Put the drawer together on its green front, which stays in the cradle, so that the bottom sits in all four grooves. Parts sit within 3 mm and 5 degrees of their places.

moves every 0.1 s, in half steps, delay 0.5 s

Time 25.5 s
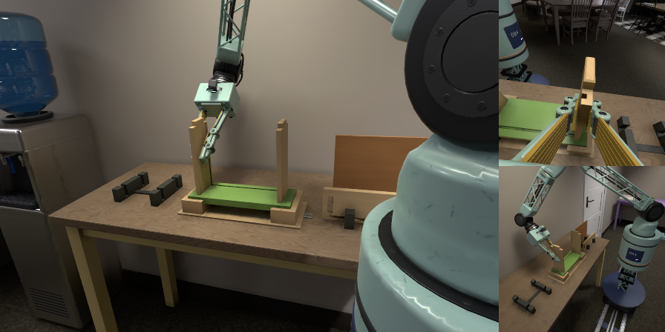C520 R462564459476567429405500532012e508420444

R500500498
R500494498500500500529
R500474500
R500448502
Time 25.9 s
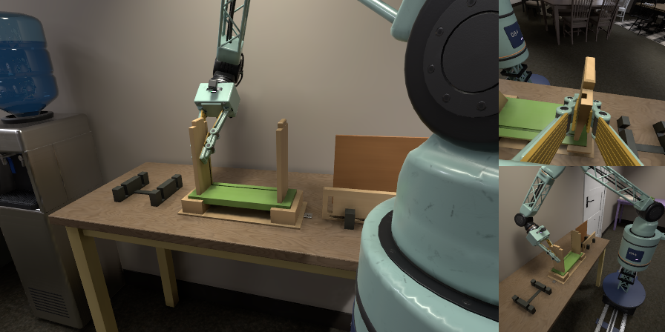C520 R463564459476567429405500532016e508420444

R500416500
R500396500
R500384500
R502384500500502500500
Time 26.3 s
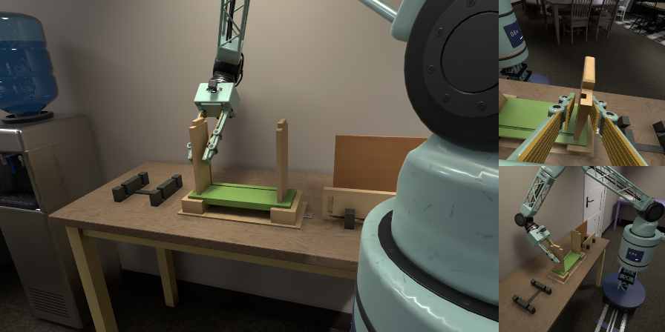C520 R462563459476567430405500532047e508418443

R512384497498504498500
R527388493498508498500
R551402490498516498500
R574420481500526496500
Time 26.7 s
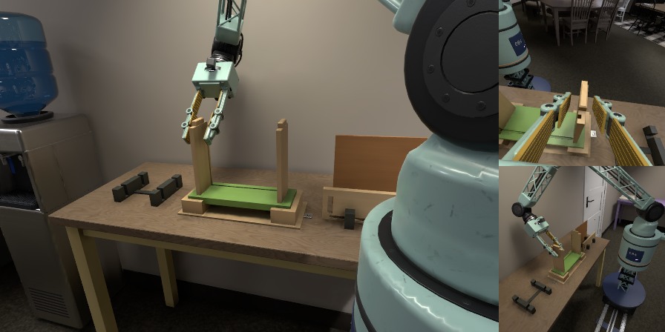C520 R463546459476568430405499532053e510409438

R594452475499534494500
R603484470501536492500
R609512469501538492500
R609526469503536492500
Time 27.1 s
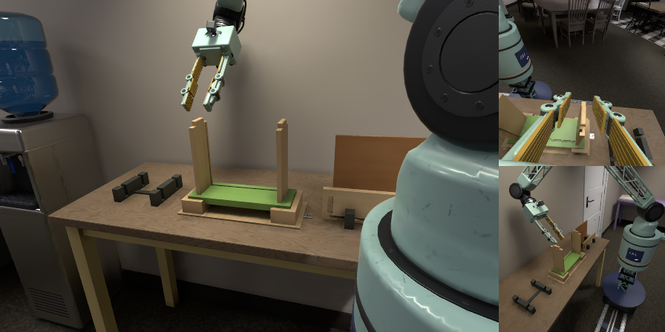C520 R468521458473569433408500538053e519390425

R612532473503536490500
R612534477503536488500
R610530479505538487500
R611528481505538487500
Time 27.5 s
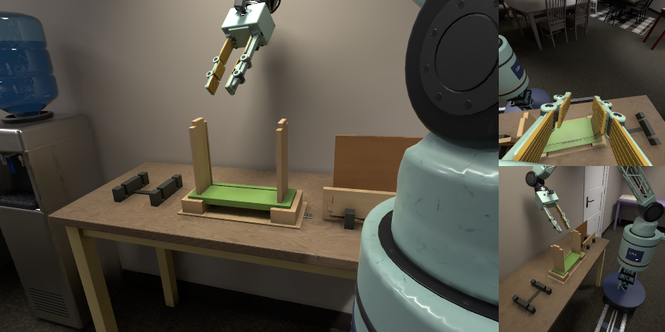C520 R488515452459571443421503561053e537375414

R611524483505536487500
R611522485505536487500
R609518485504536485500
R609516485502536486500
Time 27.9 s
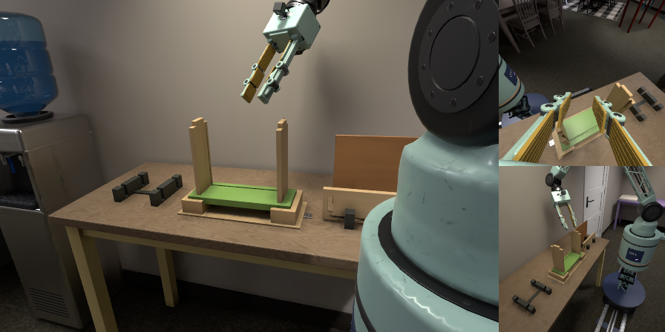C520 R508521447449574456438505579053e550370408

R607514489502536486500
R610510491502538486500
R610506491502538486500
R608506497502538486500
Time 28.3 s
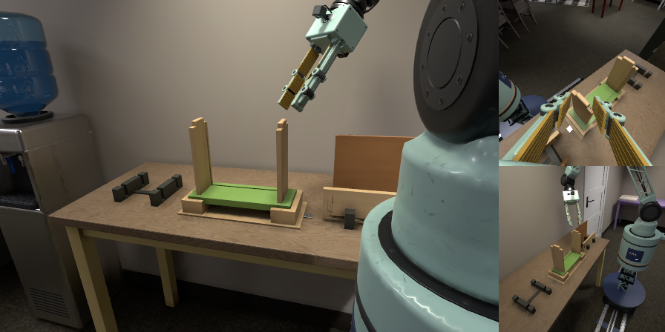C520 R533526443443578476467505594053e570363397

R609506499503536488500
R609506499505536487500
R603516500503536488500
R591528501503532488500
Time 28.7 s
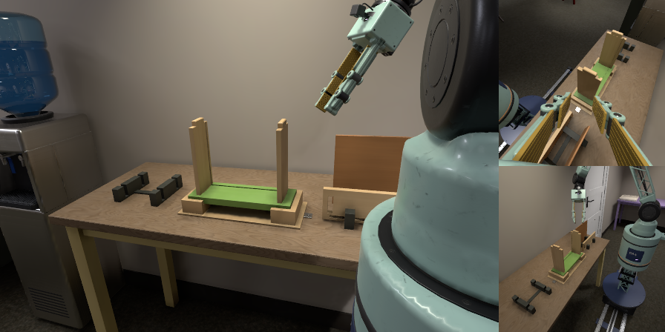C520 R556528441444582493494504600053e582359387

R559542503501520490500
R526544501
R504530504499502494500
R500512502
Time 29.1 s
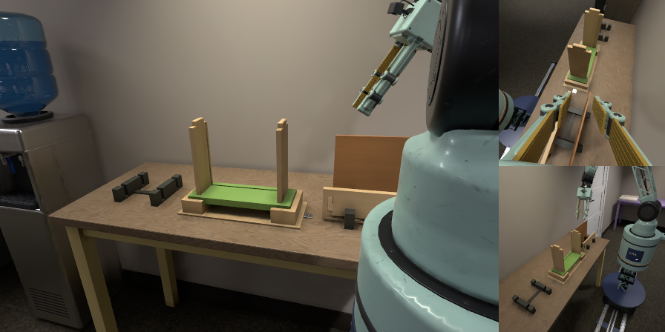C520 R577530441449585510521501598053e592356379

hold
hold
hold
hold
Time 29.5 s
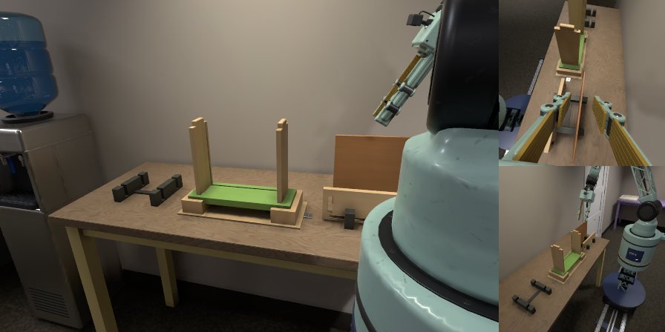C520 R585538441453587515530500595053e597359381

R500526500500500500479
R500554500
R500580502
R500590500
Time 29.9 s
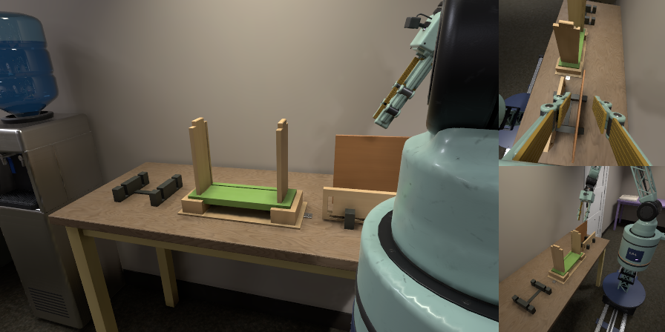C520 R585538441454587515531500595053e597359381

R500588500
R500580500
R502560498
R500542498
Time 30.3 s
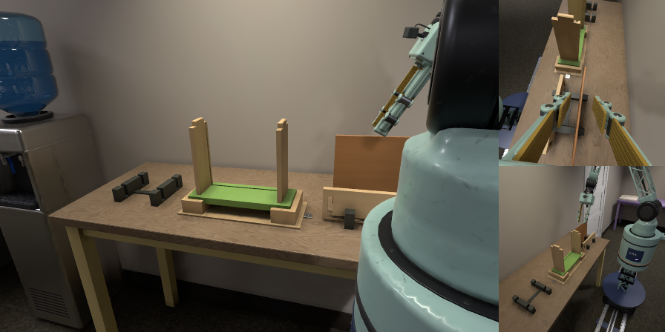C520 R585545441453587515530500595053e599362385

R500520500
R500506500
hold
R500500500500500498468
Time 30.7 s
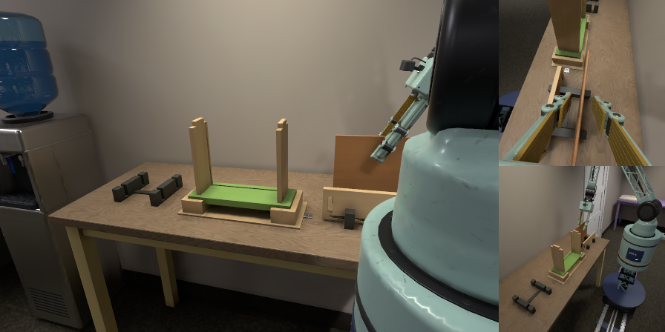C520 R585563441453587515530500595039e609376401

hold
hold
hold
hold
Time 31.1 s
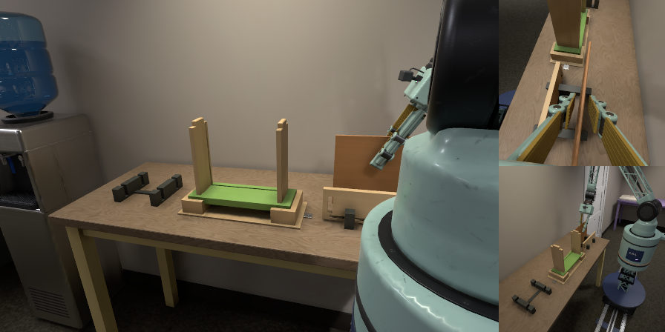C520 R585566441453587515530500595032e610378403

hold
hold
hold
R500486500
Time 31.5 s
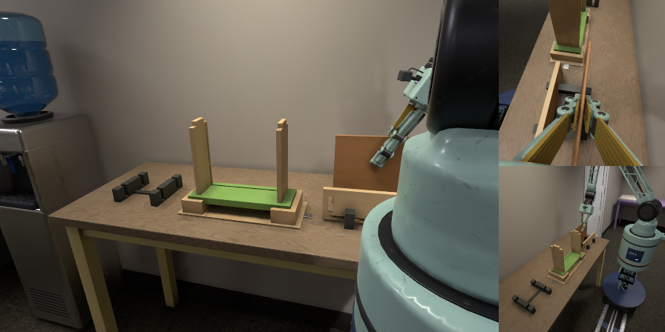C520 R585566441454588515530500595005e609378403

R500470500
R500458498
R500458500
R500460500
R500458500
R500448500
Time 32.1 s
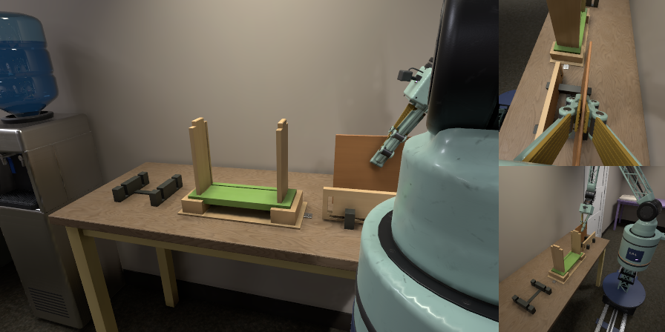C520 R585566441454588515531500595004e609377403

R500440500
R502442500
R500452500500500502500
R500472500
